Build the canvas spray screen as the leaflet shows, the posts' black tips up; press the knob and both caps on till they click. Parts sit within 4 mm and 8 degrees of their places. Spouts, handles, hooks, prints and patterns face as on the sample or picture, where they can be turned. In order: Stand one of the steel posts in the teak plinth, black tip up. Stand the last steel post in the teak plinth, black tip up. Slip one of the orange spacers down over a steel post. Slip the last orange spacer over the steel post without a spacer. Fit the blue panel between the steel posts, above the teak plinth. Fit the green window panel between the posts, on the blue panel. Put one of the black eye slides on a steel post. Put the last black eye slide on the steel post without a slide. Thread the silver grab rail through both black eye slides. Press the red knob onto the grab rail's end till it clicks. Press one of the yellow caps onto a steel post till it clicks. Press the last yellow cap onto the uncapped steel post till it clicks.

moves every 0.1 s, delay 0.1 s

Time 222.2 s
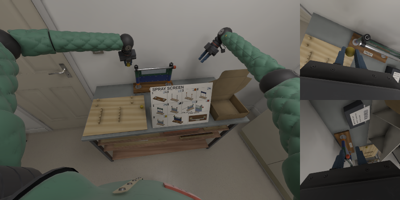C550 R604622458451587494511499401034e633577332 L463619446489590542597500525028e368545352 E508548

L526517537501512500500
L516521522501508500500
L507519509500504500500e518513510
L500511500
hold
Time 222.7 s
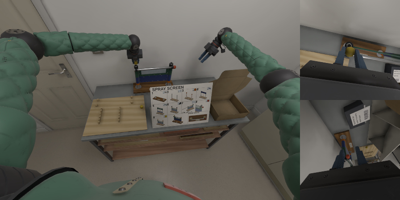C550 R604622457451587494511499401034e633577331 L472627458495590543599500511028e376550356 E508548

hold
hold
L499502504
L498505508
L497507509
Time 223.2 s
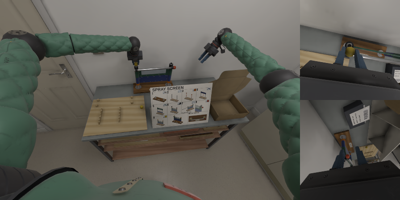C550 R604622458451587494511499401034e633577332 L472629459495590543599500511028e377551357 E508548

L497506508
L498505504
L499505500
L500505498
L500504498
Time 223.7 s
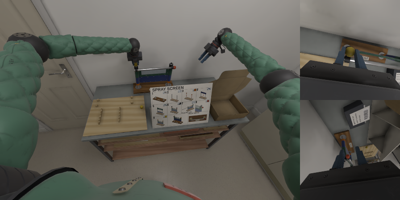C550 R604622457451587494511499401034e633577331 L471633463495590543599500511028e378553358 E508548

L500502499
hold
hold
hold
L500500500
L500502502
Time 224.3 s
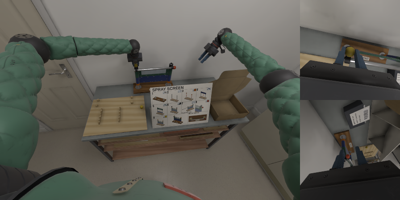C550 R604623458451587494511499401034e633577332 L471634463495590543599500511028e379554358 E508548

L500505501
L500509500
L500512499
L500514499
L499514499
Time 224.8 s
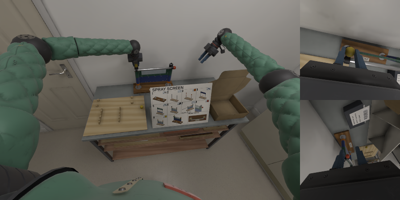C549 R604622458451587494511500401034e633577333 L471635465495590544599500511028e379555360 E508548

L499514500499501499500
hold
hold
hold
L499510498
L499505498499500499500
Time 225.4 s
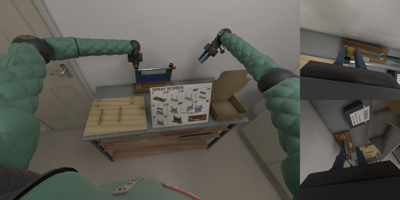C549 R604623459451587494511499401034e632577334 L471635465495590544599500510028e380555360 E508548

L499501499e507503504
L499497499500500500500e507500503
L499496498
hold
hold
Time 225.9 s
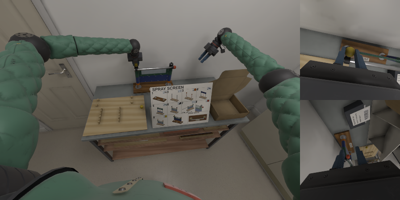C550 R604622458451587494511499401034e633577332 L471634464495590544599500510028e379553358 E508548

hold
hold
L500499499
L500501499500500500518
hold
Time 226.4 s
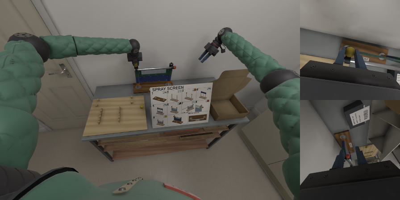C550 R604622457451587494511499401034e633577332 L471634464495590544599500510028e379553358 E508548

hold
hold
L500499498
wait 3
L500494496
L500487493
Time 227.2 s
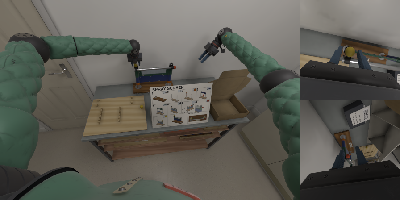C550 R604622458451587494511499401034e633577332 L471634464495590544599500510046e379553358 E508548

L501476488
L503471480500502500500
L504474466500505500500e490491494
L505487454500507500500e485495491
L506502447500508500500e485502491
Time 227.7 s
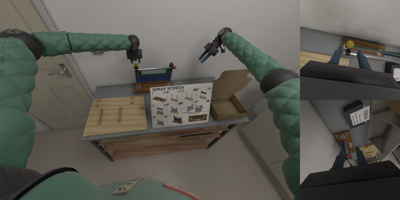C550 R604622457451587494511499401034e633577331 L472624453498589545600500506046e371547354 E508548

L506515446499509500500
L506525450499509500500
L505531453499509500500
L505537455500509500500
L505539457500509500500e496519498
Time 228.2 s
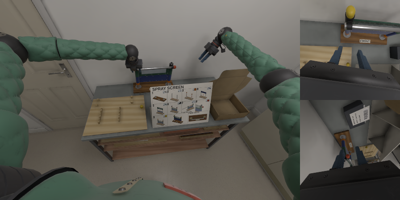C550 R604621458451587494511499401034e633577332 L475633428504590544600500491046e362552348 E508548

L506541460499509500500
L506542463499509500500
L506544464500509500500
L506545465500509500500
L507547467500509500500
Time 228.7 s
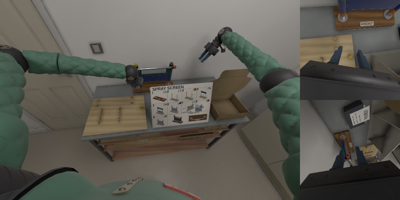C550 R604621458451587494511499401034e633577332 L478653411510590543597500477046e360560346 E508548

L507548471500509500500e509525504
L507548477500509500500
L506547483500508500500
L504538491500506500500
L503524498
